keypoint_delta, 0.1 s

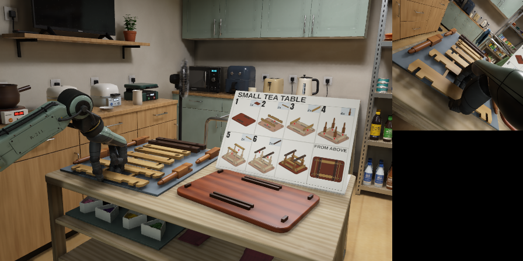R -266 352 942, 0 100 0, 48 0 88, 41, tips 20 26 149, 31 86 150, 8 86 150, -13 48 80. Base. Camera 381, 0 22 98, 100 -2 0

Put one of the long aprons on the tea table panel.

R500500500508500514492500485t499500500i500499500m501500500r500500500
